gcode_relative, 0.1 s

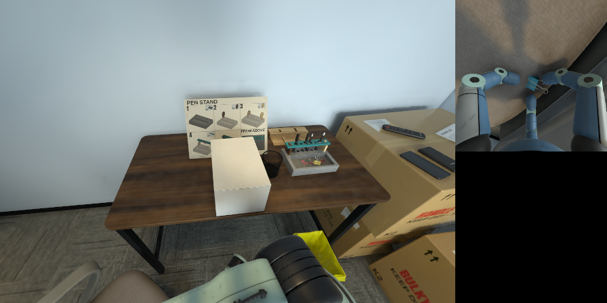R 347 567 475, 4 23 -97, 7 97 23, 41, tips 0 -28 132, 24 14 133, -25 15 132. Base. Head -58 42. Camera 32 139 1385, 40 -63 -67, -85 -53 0

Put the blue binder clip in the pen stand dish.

G91 G1 X0.0 Y0.0 Z0.0 A0.0 B0.0 C0.0 S30.8
M100 (thumb) 0.0 3.5 -0.1
M100 (index) -2.5 -1.5 0.0
M100 (middle) 2.0 -1.5 0.0
